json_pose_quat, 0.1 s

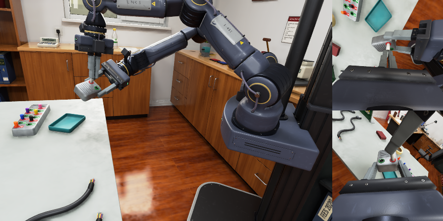R 620 325 160, 33 87 -37, 85 -10 52, 59. L 607 340 212, 1 12 -99, -51 -85 -11, 4. Camera 149 883 396, 30 -87 -40, -93 -36 9
{"right": {"position": [0.620, 0.325, 0.160], "rotation": [0.170, -0.511, -0.650, -0.536], "gripper": 0.059}, "left": {"position": [0.607, 0.340, 0.212], "rotation": [0.059, -0.962, 0.265, 0.010], "gripper": 0.004}}

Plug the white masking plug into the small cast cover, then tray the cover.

{"right": {"position": [0.618, 0.326, 0.164], "rotation": [0.172, -0.507, -0.650, -0.539], "gripper": 0.049}, "left": {"position": [0.610, 0.339, 0.206], "rotation": [0.059, -0.962, 0.265, 0.009], "gripper": 0.007}}
